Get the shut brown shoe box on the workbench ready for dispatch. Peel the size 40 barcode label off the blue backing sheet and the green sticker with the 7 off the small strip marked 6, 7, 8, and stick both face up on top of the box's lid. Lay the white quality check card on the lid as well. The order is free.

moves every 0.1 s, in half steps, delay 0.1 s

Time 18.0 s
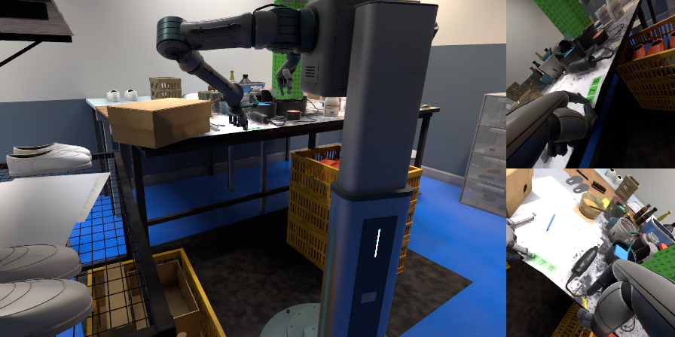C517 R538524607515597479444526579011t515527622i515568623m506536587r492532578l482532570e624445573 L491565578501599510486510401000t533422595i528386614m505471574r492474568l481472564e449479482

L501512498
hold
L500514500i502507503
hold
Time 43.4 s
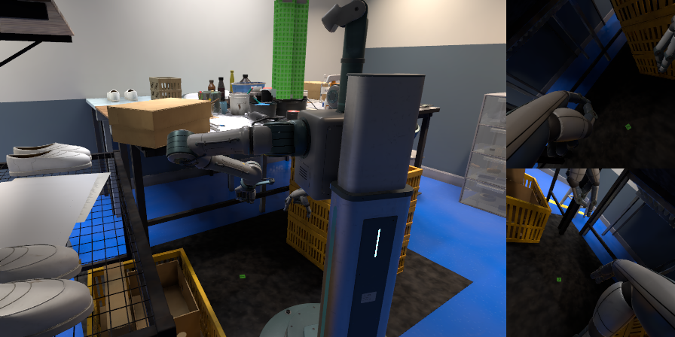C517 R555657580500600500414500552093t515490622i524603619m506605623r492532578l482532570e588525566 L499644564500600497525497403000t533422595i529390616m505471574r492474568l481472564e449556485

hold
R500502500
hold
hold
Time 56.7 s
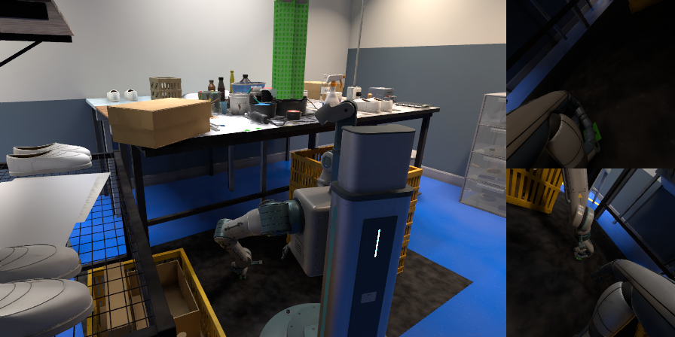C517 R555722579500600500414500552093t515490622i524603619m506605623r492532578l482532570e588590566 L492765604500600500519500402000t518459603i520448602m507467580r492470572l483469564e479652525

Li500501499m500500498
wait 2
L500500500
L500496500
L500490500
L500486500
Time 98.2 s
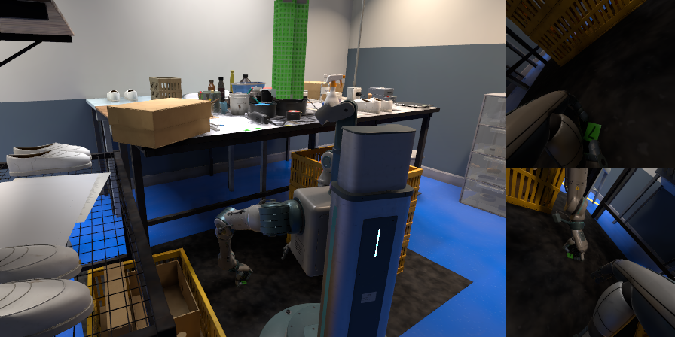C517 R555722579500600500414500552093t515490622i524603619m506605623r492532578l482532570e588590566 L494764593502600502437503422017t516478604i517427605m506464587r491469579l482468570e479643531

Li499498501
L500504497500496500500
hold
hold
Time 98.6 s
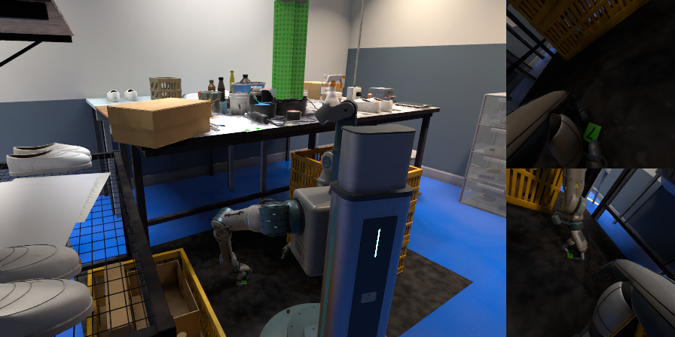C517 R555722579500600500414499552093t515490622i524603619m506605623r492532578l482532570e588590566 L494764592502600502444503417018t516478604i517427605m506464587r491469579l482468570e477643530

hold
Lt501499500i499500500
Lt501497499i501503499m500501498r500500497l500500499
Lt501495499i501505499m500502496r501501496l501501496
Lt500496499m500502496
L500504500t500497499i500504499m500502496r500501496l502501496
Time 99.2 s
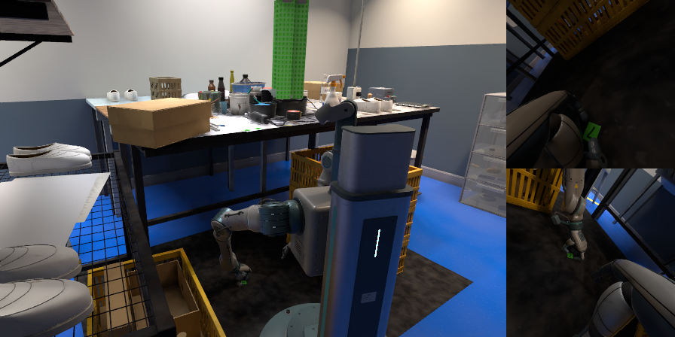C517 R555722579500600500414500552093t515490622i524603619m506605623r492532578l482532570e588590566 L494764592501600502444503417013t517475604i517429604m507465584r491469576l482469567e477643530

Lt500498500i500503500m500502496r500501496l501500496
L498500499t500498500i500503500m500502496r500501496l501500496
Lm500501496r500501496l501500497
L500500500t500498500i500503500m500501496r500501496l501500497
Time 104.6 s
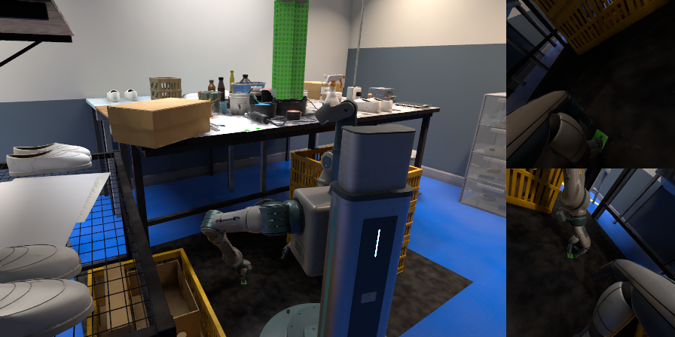C517 R555722579500600500414500552093t515490622i524603619m506605623r492532578l482532570e588590566 L495757592501600500465500406004t515469622i516436623m506464587r491469578l482468570e466644517

L495500504499468502500
L496502502498466503500
L498504503498464503500t500501500i500499500
L499504504499464502500
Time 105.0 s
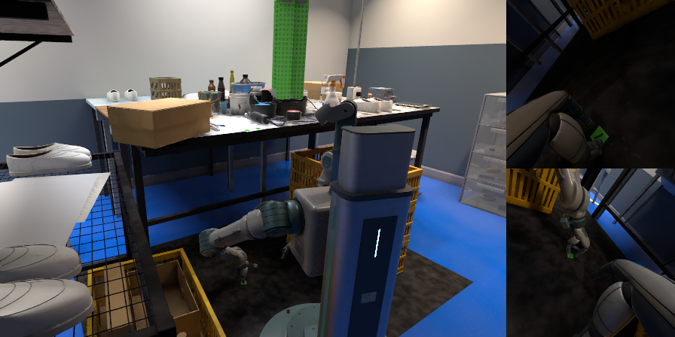C517 R555722579500600500414500552093t515490622i524603619m506605623r492532578l482532570e588590566 L494757592500600497486497401006t515470622i515435622m507464587r491469578l482468570e466652508

L502502501500470500500
L502502501500478500500
L502502501499488502500
hold
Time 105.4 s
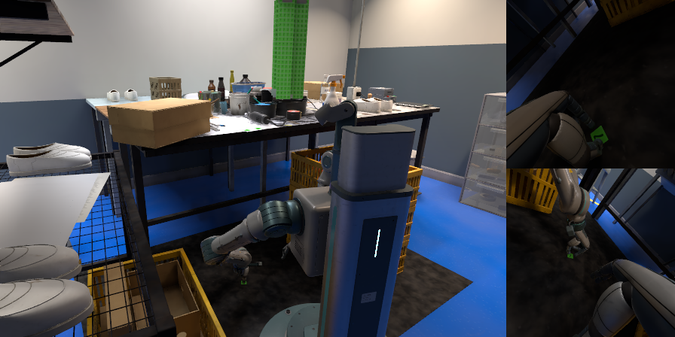C517 R555722579500600500414500552093t515490622i524603619m506605623r492532578l482532570e588590566 L494758592500600496507496400007t515471622i515434622m507464587r491469578l482468570e469658504

L503500500500500500500
hold
hold
L500504500
L500508500
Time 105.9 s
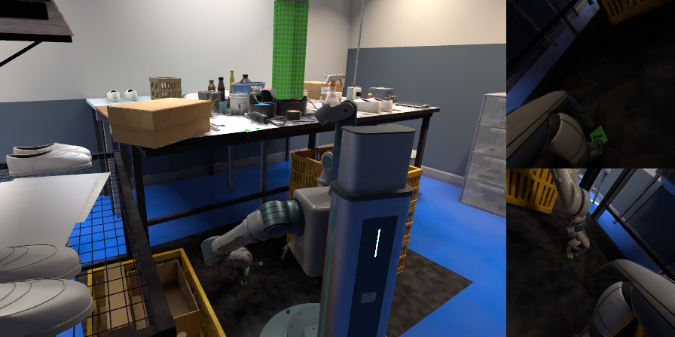C517 R555722579500600500414500552093t515490622i524603619m506605623r492532578l482532570e588590566 L494758592500600496507496400007t515471622i515434622m507464587r491469578l482468570e469659504

L500510500
L500512500
L500510500
L501500498
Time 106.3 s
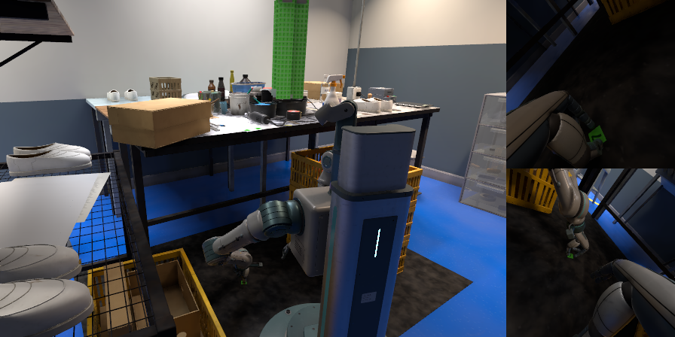C517 R555722579500600500414499552093t515490622i524603619m506605623r492532578l482532570e588590566 L494760593500600496507496400006t515471622i515436622m507464587r491469578l482468570e470659504

Lt500494498i500501500m500500499r500500499
Lt501486496i501510498m500502496r500501496l501501497
Lt502480492i503517495l501501496
Lt502484494i503516496m500502496r500501496l502501496
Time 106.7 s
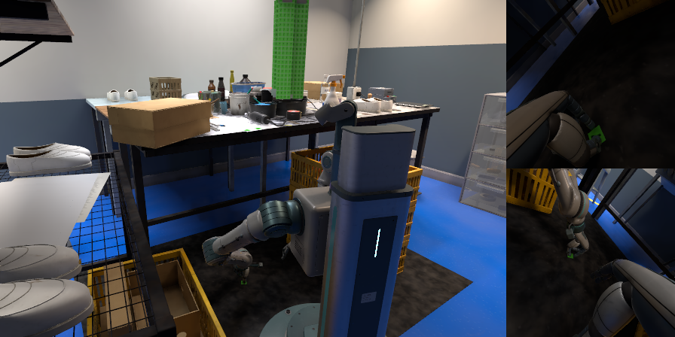C517 R555722579500600500414500552093t515490622i524603619m506605623r492532578l482532570e588590566 L495760592500600496507496400000t516459618i517443621m507465584r491469576l482469567e470659504

Lt501492496m500502496r500501496l502500496
Lt500496499i500504499m500502496r500501496l502500496
Lt499514505i498488503m500499503r500499503l499499506
L498502499m500499503r500499503l499498507
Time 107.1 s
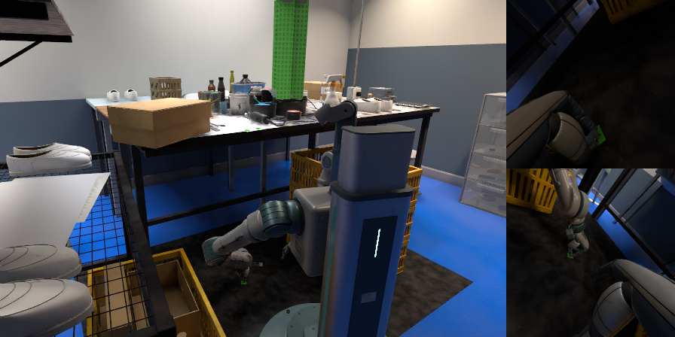C517 R555722579500600500414500552093t515490622i524603619m506605623r492532578l482532570e588590566 L495760592500600496507496400000t516459618i517445621m506466582r491470574l484469564e470659504

L498504499i498489502
L500504500m500498503r500499501l500499502
Lt499503500i499495500l500500502
Lt499503500
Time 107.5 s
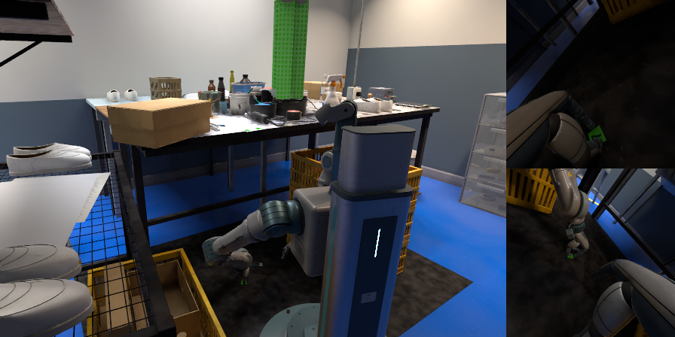C517 R555722579500600500414500552093t515490622i524603619m506605623r492532578l482532570e588590566 L495760593500600496507496400004t515469622i516437622m506464587r491468578l482468570e470659504

Lt499503500i499494500l500500501
hold
Li499493501
Lt500500501
Li499492501
L500500500
L500498497t501501500i499492501
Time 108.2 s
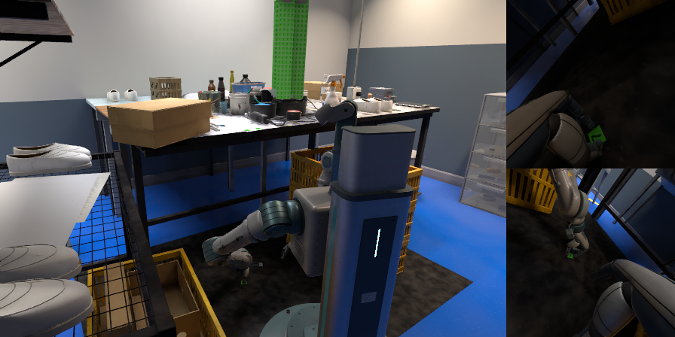C517 R555722579500600500414500552093t515490622i524603619m506605623r492532578l482532570e588590566 L495760593500600496507496400009t514472622i515433623m506463587r491468578l482468570e470659504

L498496489497500500500
L497496483496502499500i500501500
L498500489i501504500
L501504496
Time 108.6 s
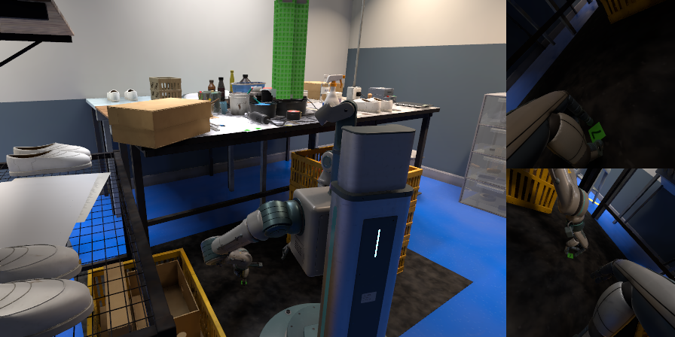C517 R555722579500600500414500552093t515490622i524603619m506605623r492532578l482532570e588590566 L494759590500600494506494400012t515472622i515428623m506463587r491468578l482468570e469658503

L498504499i500503500
hold
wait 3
L500502500
hold
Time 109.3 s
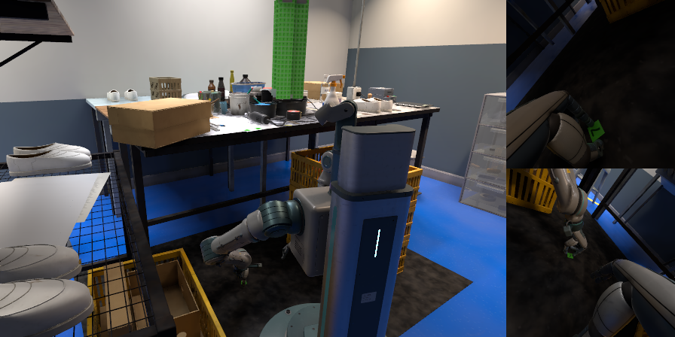C517 R555722579500600500414500552093t515490622i524603619m506605623r492532578l482532570e588590566 L494760590501600494506494400010t515472622i515432623m506463587r491468578l482468570e469658503

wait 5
L501502498
L501502496
L500502493
L500502493
L500502493
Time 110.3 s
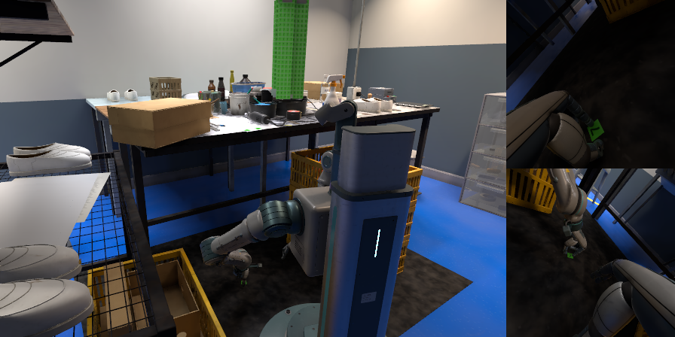C517 R555722579500600500414500552093t515490622i524603619m506605623r492532578l482532570e588590566 L494760589501600494506494400010t515472622i515431623m506463587r491468578l482468570e468658503

hold
L501502496i501503499
Li501504499
Li501505499
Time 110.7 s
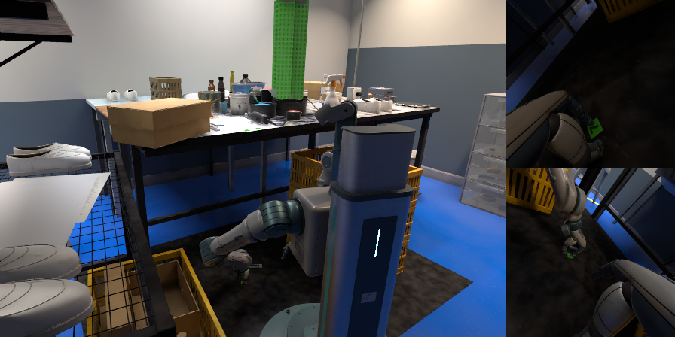C517 R555722579500600500414500552093t515490622i524603619m506605623r492532578l482532570e588590566 L494759588501600494506494400012t515472622i515428623m506463587r491468578l482468570e468658502

Li501507499
hold
L500502500i501508500
L499502504i501509500
L501500506i501509499
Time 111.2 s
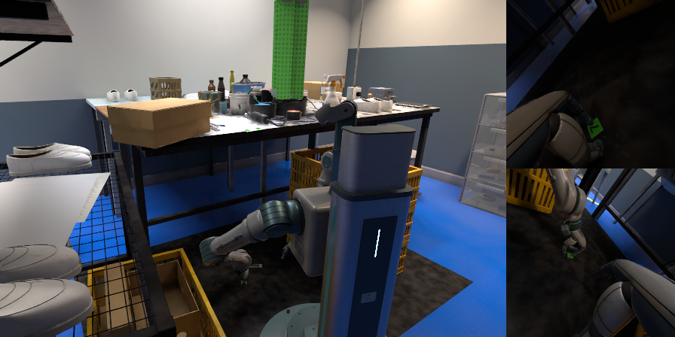C517 R555722579500600500414500552093t515490622i524603619m506605623r492532578l482532570e588590566 L494759589501600494506494400011t515472622i515430623m506463587r491468578l482468570e468658502

L502496504i501508499
L502496504500492500500t500497499i500505499m500501499r500501499
L501496508502478501500i499500500m500501497r500501497l501500498
L503498510500468500500t500497499i500499500m500502496r500501496l501500497
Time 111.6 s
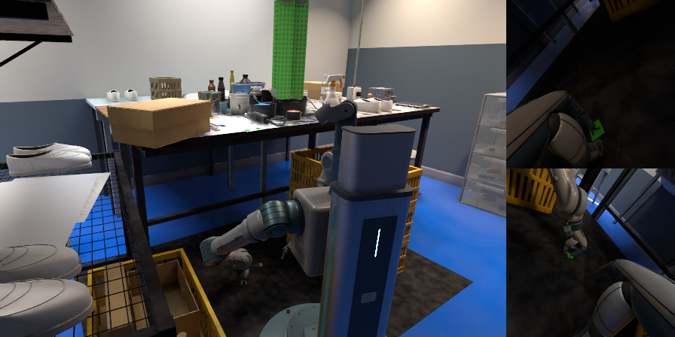C517 R555722579500600500414500552093t515490622i524603619m506605623r492532578l482532570e588590566 L494759590501600494514494401005t515471622i516438622m506464586r491469578l482468570e469659502

L502500511500464500500t500496500i500498500m500500501r499500500l500500501
L501502508500472500500i500499500r500500501
L500504503i500498501
Lt499498501i499498501
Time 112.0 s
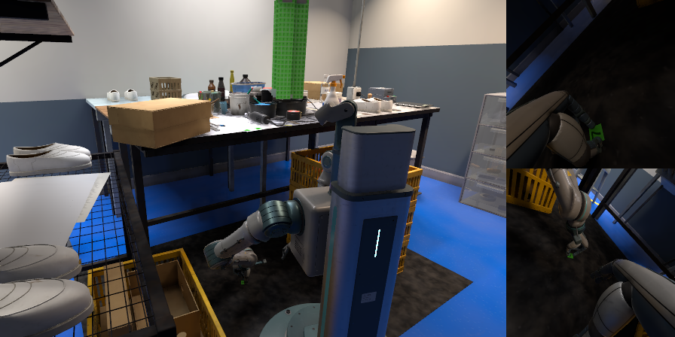C517 R555722579500600500414500552093t515490622i524603619m506605623r492532578l482532570e588590566 L495759591502600494533494406002t516467622i516436622m507464587r491469578l481468570e472662503

Li500499500
Li500503499
Li500503500
Li500499500
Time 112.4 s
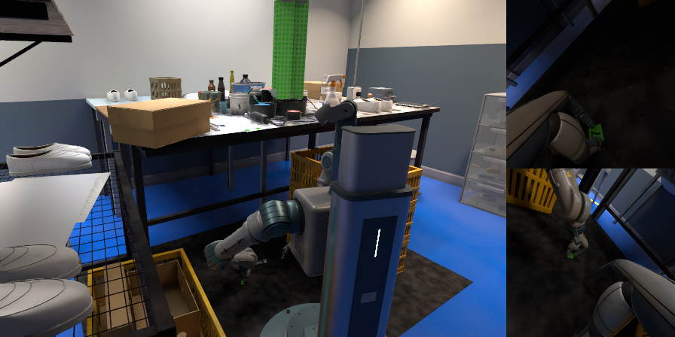C517 R555722579500600500414500552093t515490622i524603619m506605623r492532578l482532570e588590566 L495759591502600494532494406001t515466622i516436622m506464587r491469578l481468570e473662503

hold
Li500502500
L500502500502500501500t500497499i500502500m500500499l501500500
L501504498505500503500i500503500m500501497r500501497l501500498
L501504498508500503500t500501500m500499500r499500500l501499501
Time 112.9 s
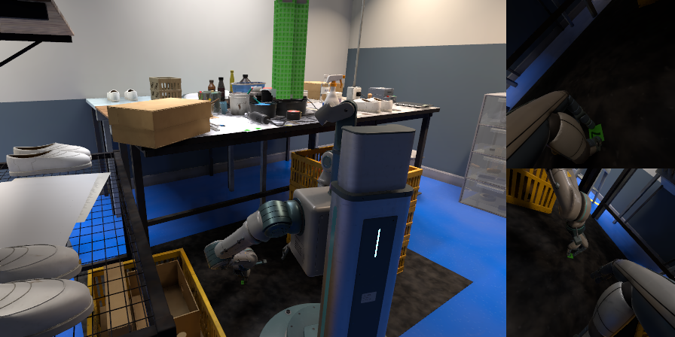C517 R555722579500600500414500552093t515490622i524603619m506605623r492532578l482532570e588590566 L495760591502600495532495406000t515465622i516437622m507464587r491469578l482468570e473663502

Lm500500501r500500501l500499501
L500504500t501502500r500499501
hold
hold
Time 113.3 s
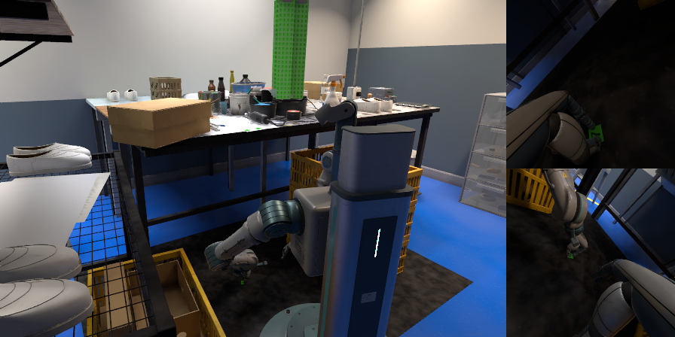C517 R555722579500600500414500552093t515490622i524603619m506605623r492532578l482532570e588590566 L495760592500600498532498405000t514466622i516438622m506464587r491468578l482467570e473663502

hold
Lt501502501
hold
Lt502502501
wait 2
L500500497
L500498497498502499500
L498500499496514499500
L497500500496528499500
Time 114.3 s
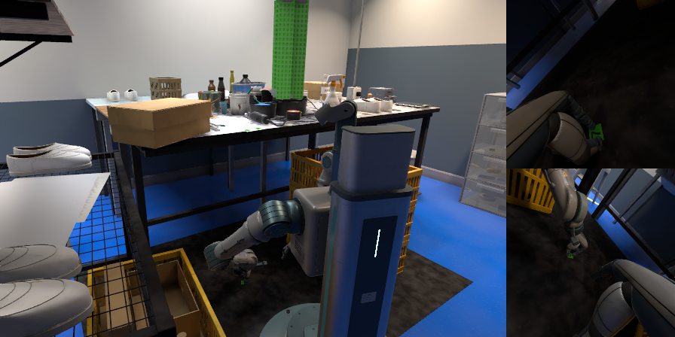C517 R555722579500600500414500552093t515490622i524603619m506605623r492532578l482532570e588590566 L495760591501600497530497405001t516467622i516438622m506464587r491468578l482467570e472663502

L494500501494534498500t499499500
L496502499494530498500
L497502500497518498500
hold
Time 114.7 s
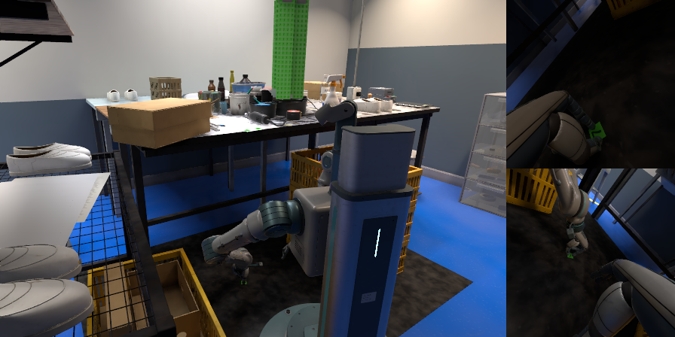C517 R555722579500600500414500552093t515490622i524603619m506605623r492532578l482532570e588590566 L494760591501600493508493401000t516466622i516438622m507464587r491468578l482467570e469658505

L500504500500502500500
hold
hold
Lt499499499
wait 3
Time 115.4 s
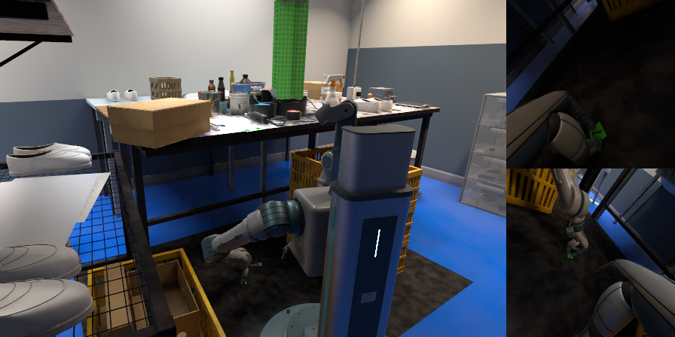C517 R555722579500600500414500552093t515490622i524603619m506605623r492532578l482532570e588590566 L494760592500600494507494400000t515465621i516439622m507464587r491468578l482467570e469657505

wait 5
L500506497502498501500
hold
L500506500500500500500i500498500
Lt500501501
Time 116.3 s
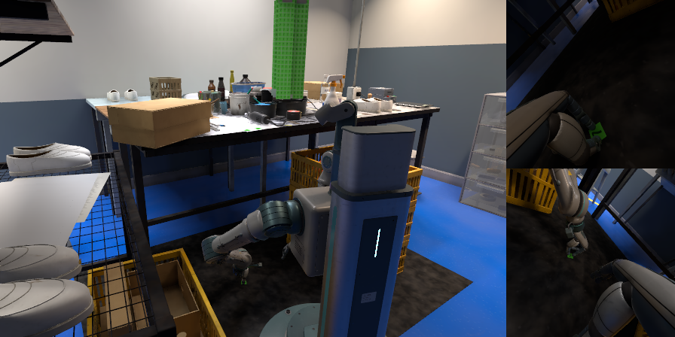C517 R555722579500600500414499552093t515490622i524603619m506605623r492532578l482532570e588590566 L494760592500600495507495400000t515465621i516440622m507464587r491468578l482467570e469658505

L499506502500500500500
L500506503t500498499i500501500m500500499r500501499l501500499
Lt500497499m500501497r500501497l501501498
L500506500m500501496r500501496l501501497
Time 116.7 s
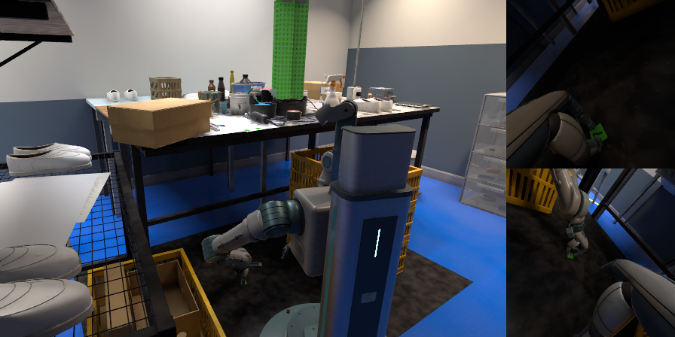C517 R555722579500600500414499552093t515490622i524603619m506605623r492532578l482532570e588590566 L494760592500600495507495400001t515468622i516439622m507464587r491469578l482468570e470658505

L500504500m500501496r500501496
Lm500501497r500501497l501500498
Lr500501497
hold
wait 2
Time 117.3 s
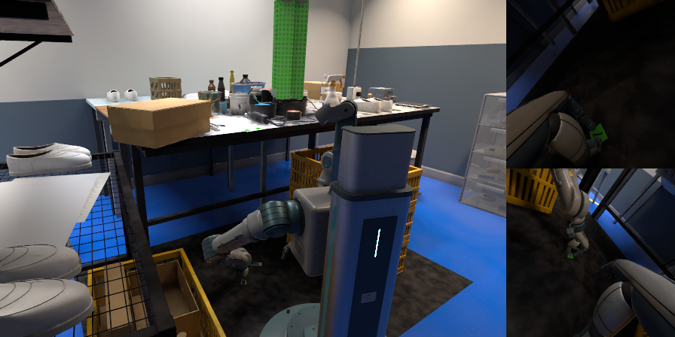C517 R555722579500600500414500552093t515490622i524603619m506605623r492532578l482532570e588590566 L494760592500600495507495400000t515467622i516440622m507466582r492470574l482469566e470658506

L500506500
L500506503
hold
Lm500500499
L500504500
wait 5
L500506500498500499500
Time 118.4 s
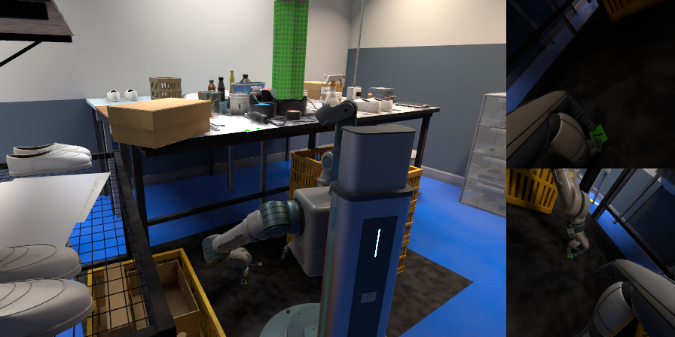C517 R555722579500600500414500552093t515490622i524603619m506605623r492532578l482532570e588590566 L494760593500600495507495400000t515467622i516441622m507466581r492470574l482469566e470658506

hold
hold
Lt501496499
L500508497
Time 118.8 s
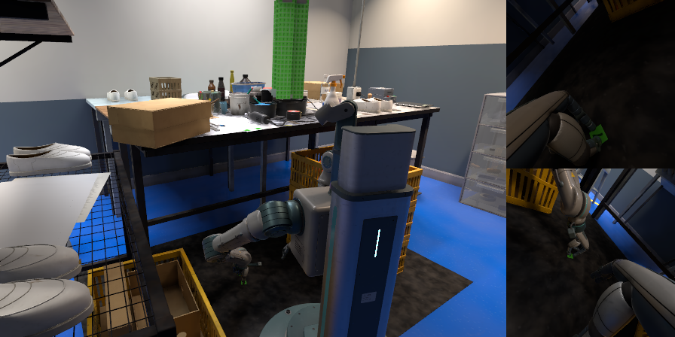C517 R555722579500600500414499552093t515490622i524603619m506605623r492532578l482532570e588590566 L494760593501600494507494400000t515465621i516441622m507466581r492470574l482469566e470658506

hold
Lt500501501i500497501m500498506r500499503l500500504
L500502500
Li499496501
L500502500r500499502l500499502
Lt500502501
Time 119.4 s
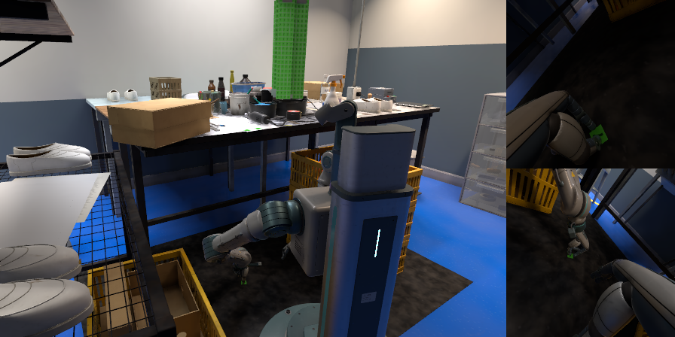C517 R555722579500600500414500552093t515490622i524603619m506605623r492532578l482532570e588590566 L494760593501600494507494400000t515465622i516439622m507464587r492469578l482468570e470657506

Li500498500
Lt500500501i500499500
Lt500496500i500503499
Lt500495500i500498501
Lt500494500
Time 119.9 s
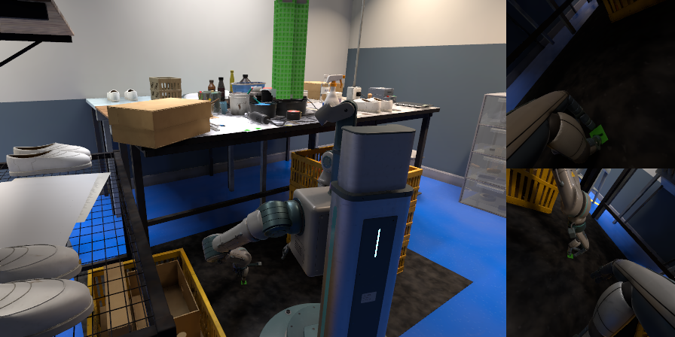C517 R555722579500600500414500552093t515490622i524603619m506605623r492532578l482532570e588590566 L494760593501600494507494400000t515464622i516439622m507464587r492468578l482468570e470657506

hold
Lt500493499i500502500
Lt500493499i500504499
Li500505499
hold
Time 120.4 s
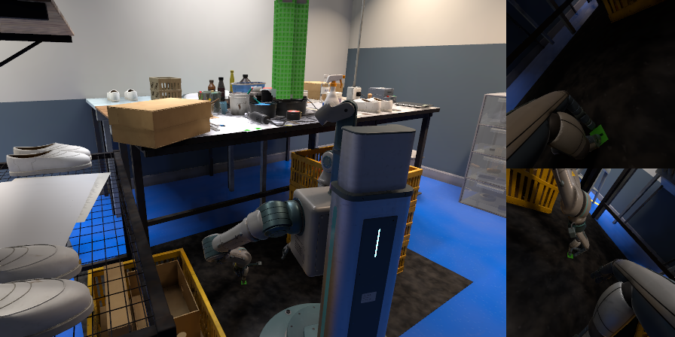C517 R555722579500600500414499552093t515490622i524603619m506605623r492532578l482532570e588590566 L494759593501600494507494400000t515462623i516439622m507463587r492468578l482468570e470657506

Li499497501
Li500499500
Li500502499
Li500503499
Li499496501
Li499493501
